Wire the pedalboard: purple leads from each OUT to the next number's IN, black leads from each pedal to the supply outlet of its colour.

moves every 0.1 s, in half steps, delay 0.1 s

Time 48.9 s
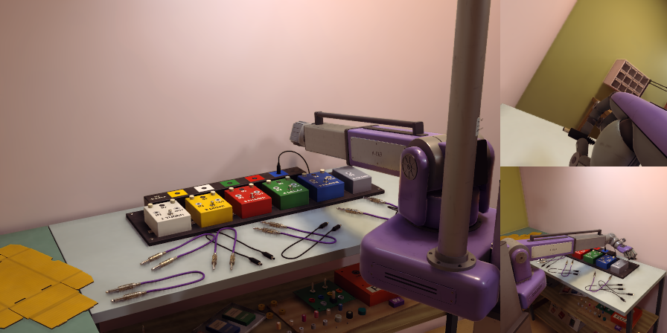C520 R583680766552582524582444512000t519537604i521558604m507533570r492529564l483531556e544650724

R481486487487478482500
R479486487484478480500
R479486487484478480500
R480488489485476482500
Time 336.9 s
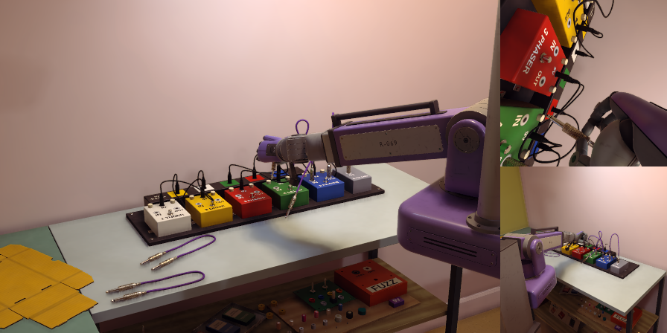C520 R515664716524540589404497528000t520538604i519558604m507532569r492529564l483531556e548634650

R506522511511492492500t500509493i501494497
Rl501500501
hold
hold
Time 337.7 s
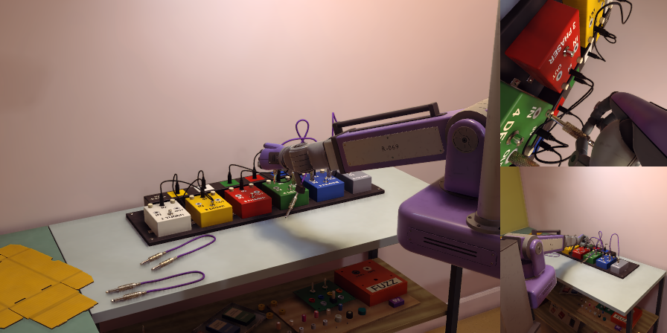C520 R515668718522534591403504522000t520537603i519559605m507532569r492529563l483531556e549638652

R501510506496496487500
R503512504496496491500
R502516500
R502518498
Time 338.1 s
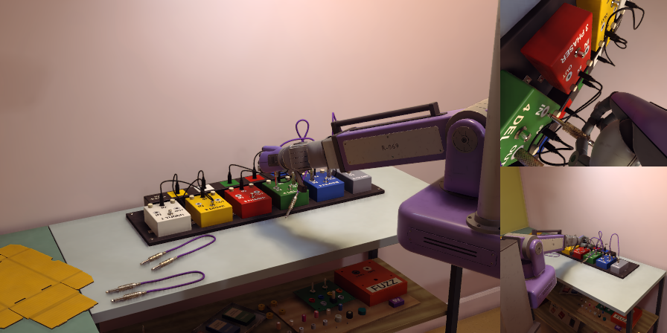C520 R515670719523534591403512520000t520537603i519559605m507532569r492529563l483531556e549638654

R501520494
R501518494t499508495i501492496r500500499
R501512494
hold
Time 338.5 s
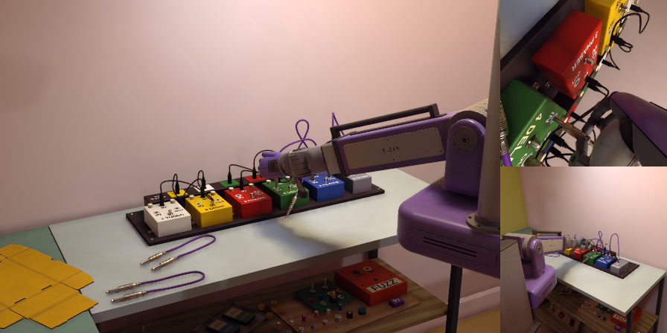C520 R515674718523534591403512519000t519537603i519559604m507532569r492529563l483531556e549641653

Rt500510494i501491495
Rt501512492i502489493
Rt501514491i503487492
R500504502t500510493i501491495
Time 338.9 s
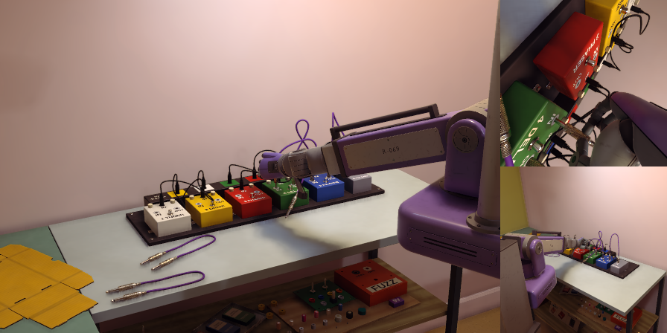C520 R515675718523534591403512519000t519537604i520558604m507532569r492529563l483531556e549642653

R502510502t500513492i501489494
R502514500t501512492i502491495
R502516500t501514490i502488493
R502518502t502516488i503487491
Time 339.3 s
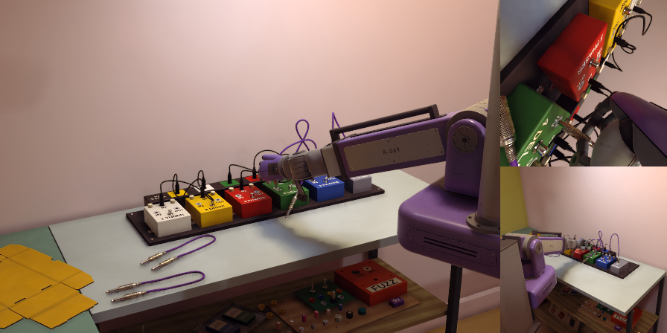C520 R515677718523534591403512519000t518537604i520558604m507532569r492529563l483531556e548643653

R503520504t502518487i502485490
R503520504t503520485i502483487
R503520504t504522483i504482487
R503516504
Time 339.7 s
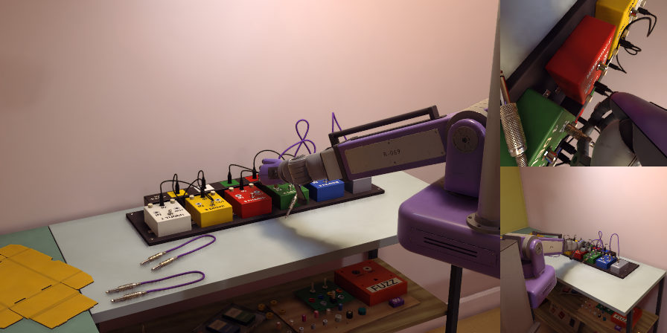C520 R515680718522534591403512519000t517538604i519557603m507532569r492529563l483531556e548646653

Rt503521485i504481485
Ri505481485
R503512504
hold
Rt503516489i503485489
R503504506t501506497i501494497r500500499
R503498506t500499500i500501500r500500501l501500500
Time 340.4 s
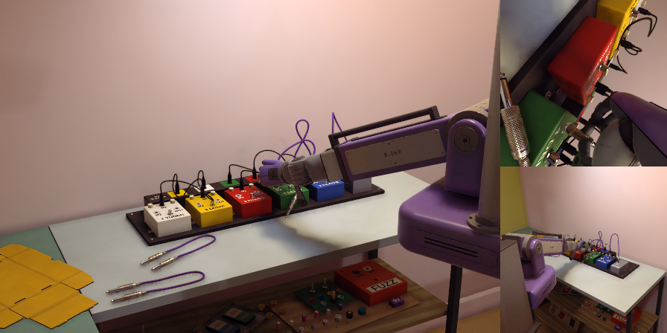C520 R515680718523535591403512520000t516538604i519558603m507532569r492529563l483531556e548646653

R503496506r499500500l499500500
R503496506t500499500i500501500r500500499l499500500
Rt500499500i500501500r500500499l500501500
Rt500496502i500503501l501500500
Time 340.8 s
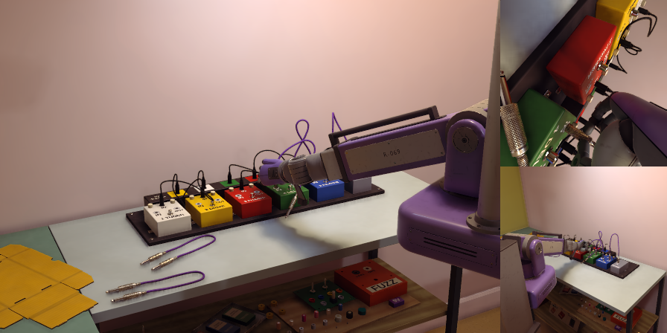C520 R515680718522534591403512519000t517536604i519559603m507532569r492529563l482531556e548646653

Rt499492501i499507502m500500504r500500503l501500504
R502494502t499489501i498510502m499502509r500499506l501499507
R500486486t501493500r499501509l500500506
R494474468t501498499i499503500m499502509l500501508
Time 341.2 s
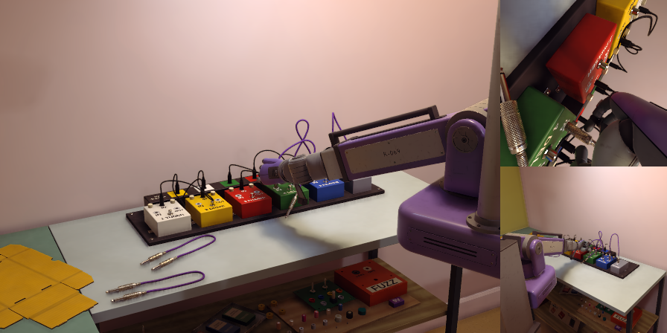C520 R515678718523534591403513519010t516526605i517568605m507533576r492528569l483531561e548645653

R487458462498500500500i500499500m500502506r499501505l500501505
R484444468492498499500m500501503r500501503l500500503
R488432492482496501500m500501503r500501503l500501502
R492430514472492501500m500501503r500501503l500501502
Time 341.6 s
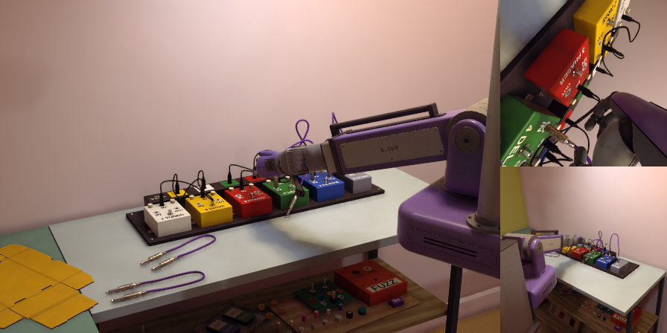C520 R512670712522538590403513518009t517527604i517568605m506535582r491530575l482531566e547638648

R500440522466488504500r500501503l500501505
R507458517467484506500m500501503
R514476512467480510500m500501503l500500502
R518488509470478511500l500500501
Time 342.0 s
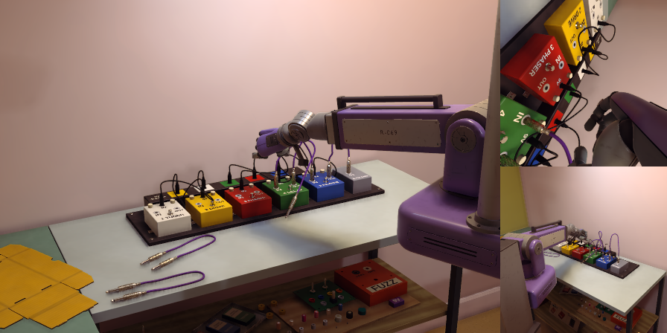C520 R513660715512560579401513505010t517527604i517568605m506536585r491531578l482532570e552620659

R523498506472476513500
R527506503474474515500
R528512499475474519500
R528516497478476522500
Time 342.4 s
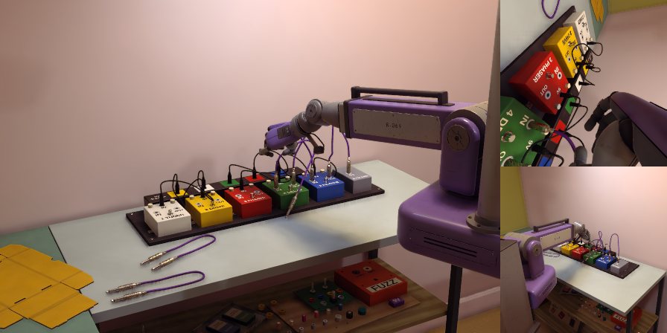C520 R517661715493573567401503486010t517527604i517568605m507536587r491531578l482532570e563618668

R529522493480476526500
R531524490483476527500
R532528486485478531500
R531534482489482532500
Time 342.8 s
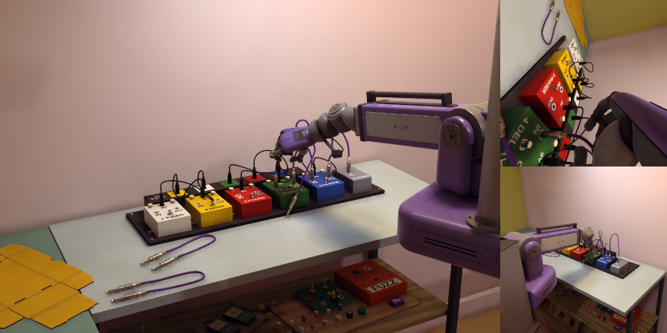C520 R522666713468577555406482471010t517527604i517568605m507536587r491531578l482532570e575625675

R532546474492484534500
R533554470494486536500
R533568468496490535500
R529580466498494533500
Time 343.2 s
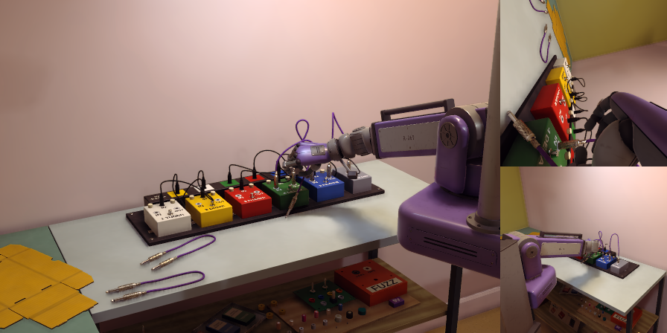C520 R528677707445569548416458464010t517527604i517568605m507536587r491531578l482532570e587642674

R522578474499496529500
R515562481500498520500
R508538490500498510500
hold
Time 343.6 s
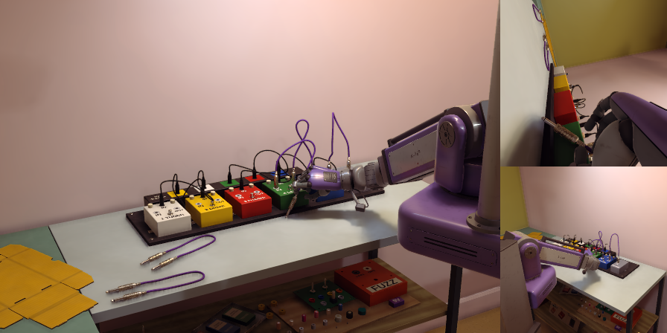C520 R531689703434559547425446463010t517527604i517568605m507536587r491531578l482532570e592659673

R500500500500500500500
hold
hold
R484506499
R469512499
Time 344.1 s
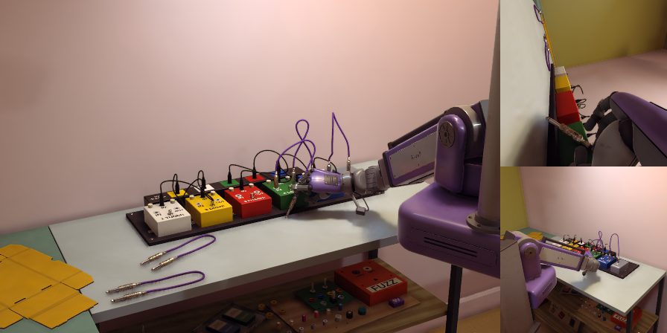C520 R530690703434559547425446463010t517527604i517568605m507536587r491531578l482532570e591660673

R469514508500502498500
R476510514
R488504512
hold
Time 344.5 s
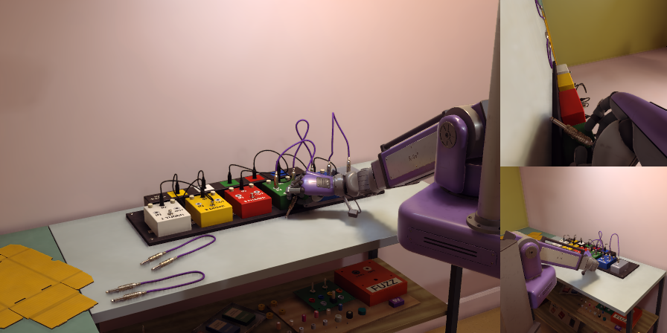C520 R524692704435560547424446463010t517527604i518567605m507536586r492531578l482532570e586662674

hold
Rt501501500i500499500
Rt500504500i500496500
Rt500505500
Ri501495499
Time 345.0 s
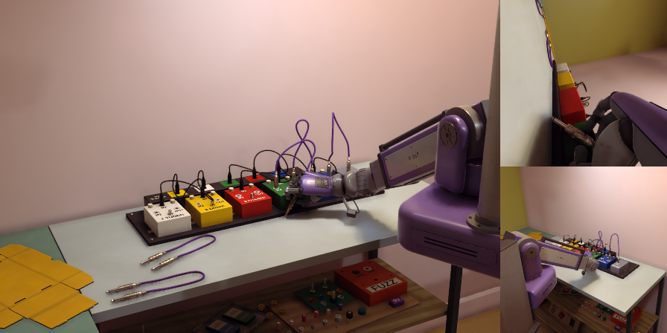C520 R524692704435560547424446463005t517530604i518564605m507536586r492531578l482532570e586662674

Rt500503500i501495499
Ri501495499
Rt500502500i500496499
Rt500497500i500496499
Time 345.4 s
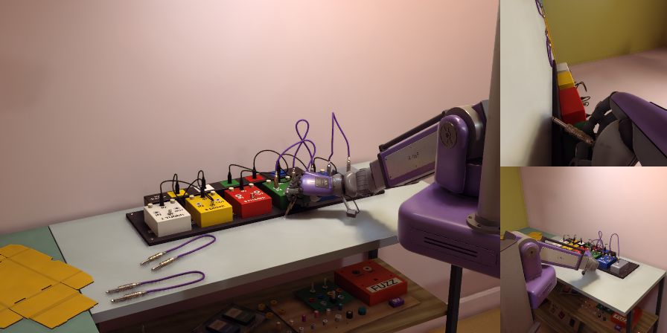C520 R524692704435560547424446464000t517533604i519559604m507536586r492531578l482532570e586662674

Rt500500499i500499500
Rt501503498i501497498m500499499r500500497l501500499
Rt501505498i501496498m500498496r500499496l501499496
R500500502r500499496l502499496
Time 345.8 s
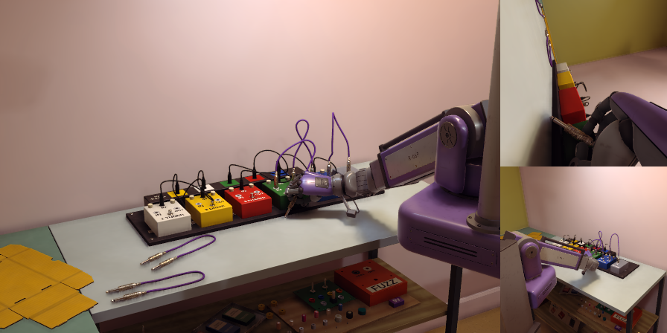C520 R524692704435560547424446464000t518533603i519558603m507536585r492531577l482532569e586662674

Rt500502500i500497499m500498496r500499496l501499496
Rm500499496r500499496l501500497
Rr500499496
Rm500500497r500499496
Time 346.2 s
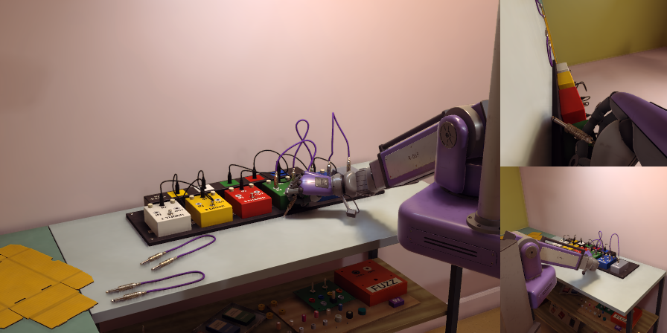C520 R524692705435560547424446463000t518535604i519559604m507533580r492530572l483531564e586662674

Rr500500497
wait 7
R504494497t500504498i501494497
R507488493t500507496i502492495m500499498r500500497l501500499
R510478488t500508496i502491495m500499496r500499496l501500497
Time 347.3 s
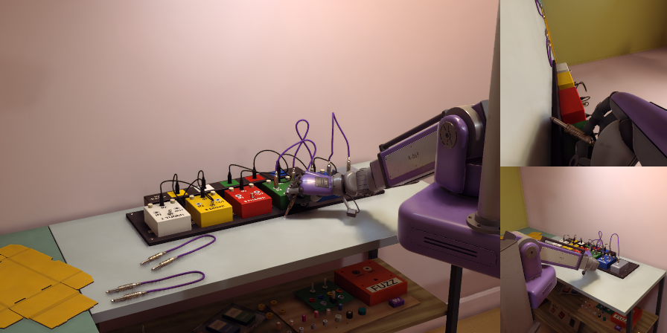C520 R525692704435560547424446463000t518535604i519558604m507534578r492530571l483531563e586661674

R510468486m500499496l501500497
R505454495500500498500m500499496r500499496l501500497
R497442507499500494500t502508496m500500496r500500496l500500497
R485430521500500488500
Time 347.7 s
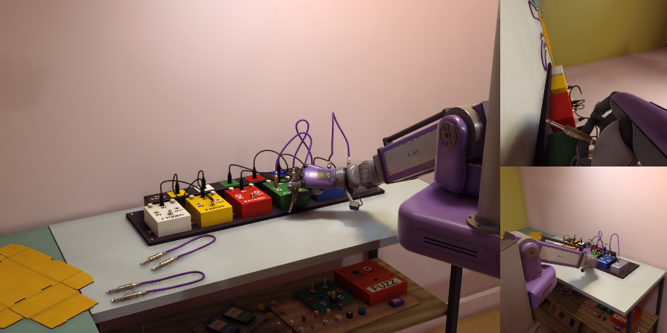C520 R526685703436561547423447464000t517536604i520558604m507532573r492529567l483531559e588656672

R479426530499502484500t502508495i501491495m500500497r500500497
R473424533501504482500t502510494i502489493r499500497
R471428532500504478500t502512493i502487492
R470440524502508475500t502513492i503486491
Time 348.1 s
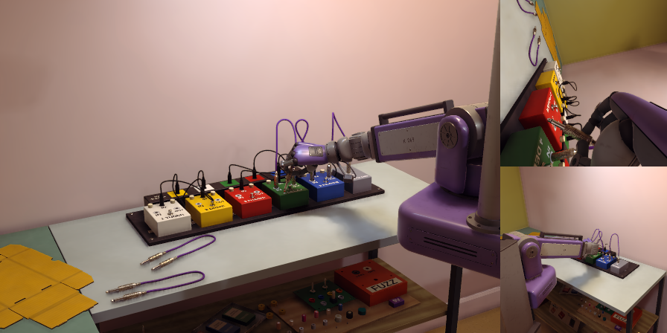C520 R522670709444568548417457465000t518536604i519558604m507532570r492529564l483531557e583640675

R471454517504510475500t502515490i503485489
R472464511506512475500t503517489i504484488
R471472509506514477500i503484488
R471476507508516478500
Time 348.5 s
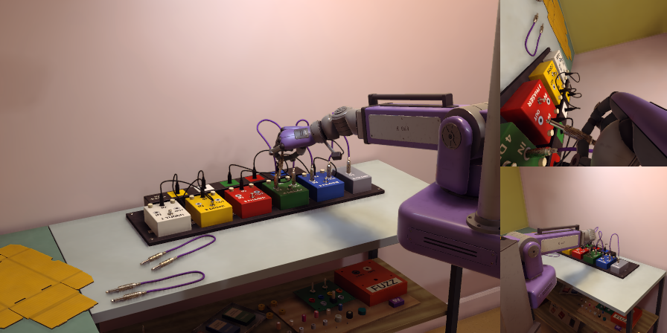C520 R515661712463576553407476471000t518536604i519557604m507532570r492528564l483531557e572623675

R474478505509518480500
R476478502511520480500
R476480500513520481500t502515490i503486490l501500500
R475482498513520483500t502512492i502488492
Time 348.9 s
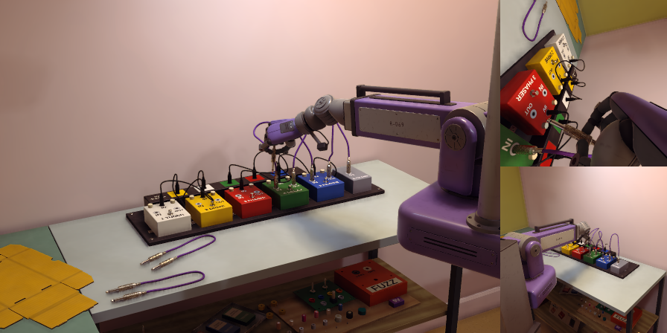C520 R511658714480577561402489481000t518536604i519557604m507532570r492528564l483531557e564618672

R477484498514520485500t502511493i502489493
R479486496516522487500t502509494i502491494
R481488495518522489500t501507495i501492495
R482488493519522491500t501508495i501491495
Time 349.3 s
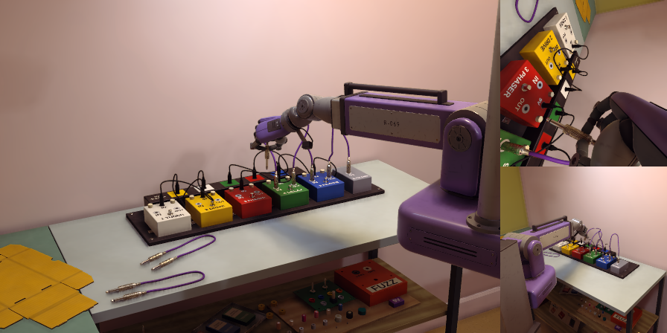C520 R507655713498570571400501497000t518536604i521558604m507532570r492528564l483531556e552614663

R484492493521520492500i500490494
R486496490521520494500t501507496i501491495
R490502488524518496500
R492512487524518498500
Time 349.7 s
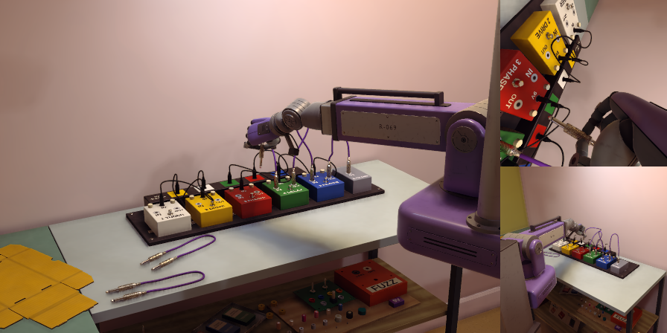C520 R504654712512559580401505511000t519536604i520558604m507532570r492528564l483531556e545617655

R494522489524516500500
R491540494526514499500t501509494i500489493
R487554496526512499500t502511493i501488492
R482554499522508500500t502512492i501486490
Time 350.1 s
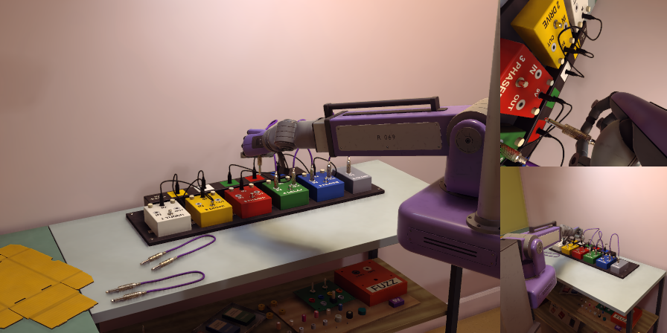C520 R502661710520544587402502522000t519536604i522558604m507532570r492528564l483531556e539629648

R482546503516506501500t502514491i500485489
R491528504t502516490i504484489
R498510502i504484488
hold
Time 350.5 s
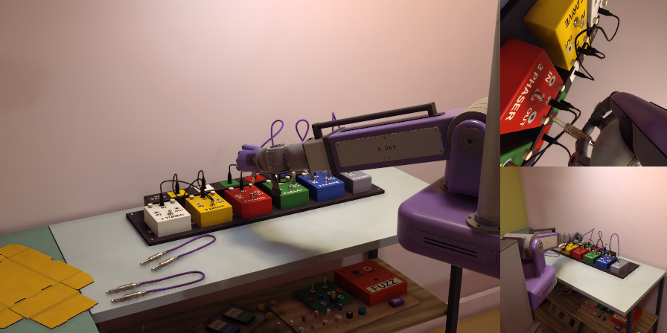C520 R499667711523538590403500524000t520536604i519557604m507532570r492528564l483531556e536637647

Rt501512493i503488492
Rt500507496i502492495
hold
hold
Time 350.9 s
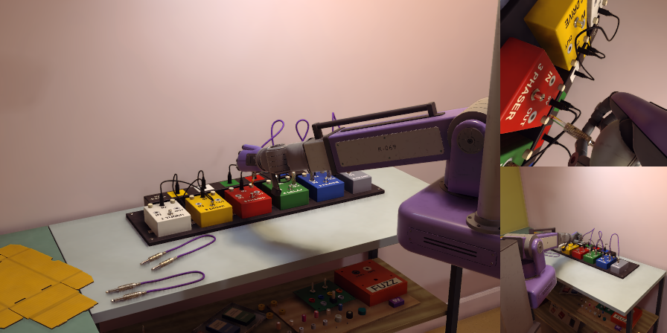C520 R499667711522538590403500524000t520536604i519558604m507532570r492528564l483531556e536637647

R502498502
hold
hold
hold
R504502501499498494500
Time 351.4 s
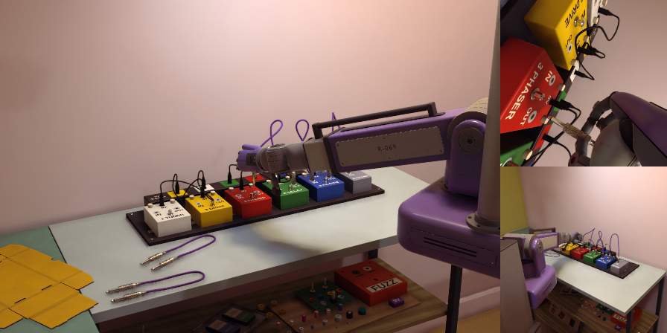C520 R499667711522538590403500524000t520536604i520558604m507532570r492528564l483531556e536637647

R505508503498494488500
R505512505496494487500
R505512505496494487500
R505516503496496491500
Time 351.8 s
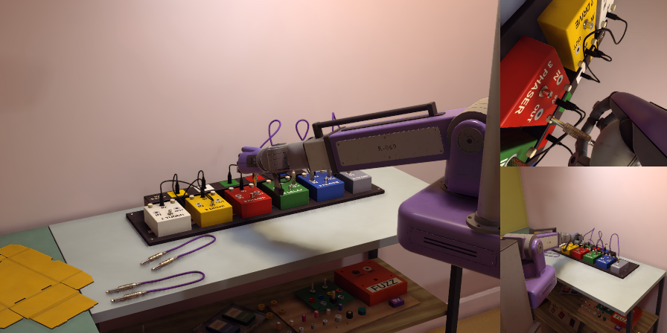C520 R500669712522538590403509520000t520536604i520558604m507532570r492528564l483531556e536637649

R504520499
R502524500
R502524500
R502516500
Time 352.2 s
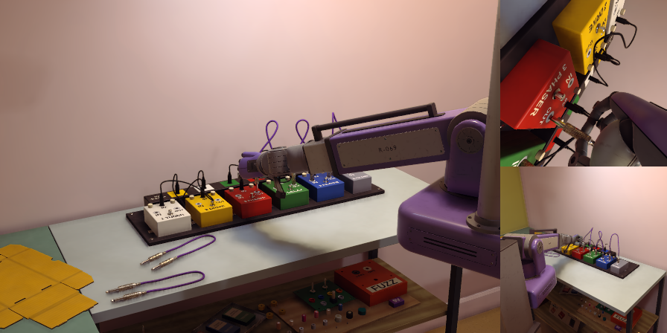C520 R500674712522538590403511520000t520536604i520558604m507532570r492528564l483531556e536640649

hold
Rt501509495i501489493
Rt501510494i501488492
Rt501512493i502486491
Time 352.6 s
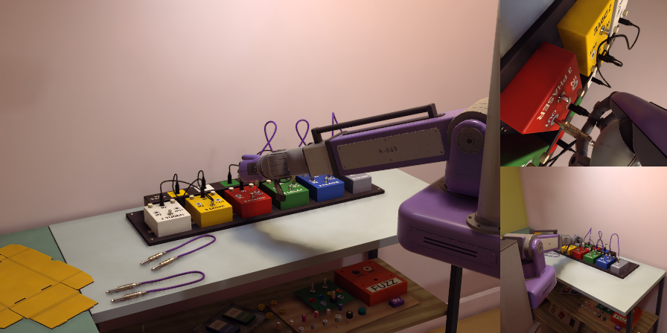C520 R500675712522538590403511520000t519536604i520558604m507532570r492528564l483531556e536641649

R502504500t502518488i504482486l501500501
R502508502t502520486i504480484
R502512502
R503514504t503521485
R502516502t503521486
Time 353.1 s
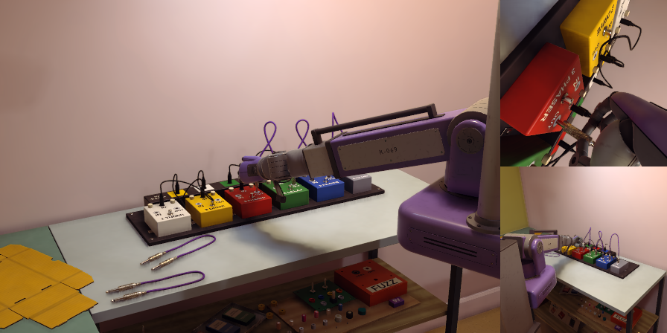C520 R500676712522538590403511520000t519537604i519557603m507532570r492528564l483531556e536642650

R503516504
R503520504
R503522506
R505520505
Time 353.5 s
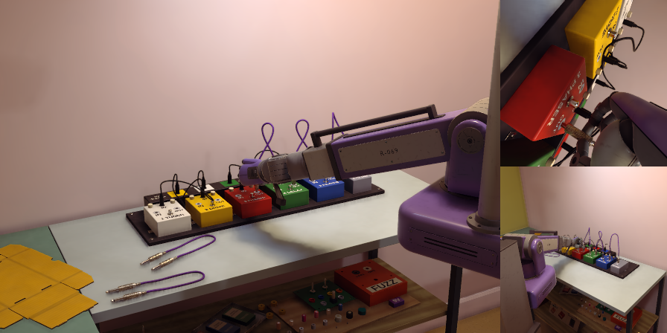C520 R500678712522538590402511519000t518537604i519557603m507532570r492528564l483531556e536644650

R505518507
R505516507
R503516508
hold
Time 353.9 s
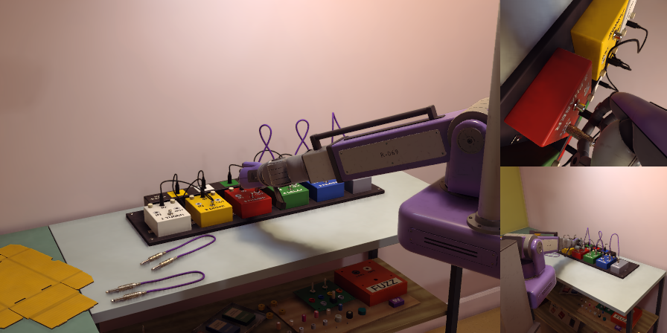C520 R500680712522538590402511519000t517537603i519557603m507532570r492528564l483531556e536646650

hold
R505506507t502511494i503489493r500500499
R505498507t501500500i500499500r500500501l500500501
R504496509t500499500i500501500r499500500l499500500
Rr500500499l500500499
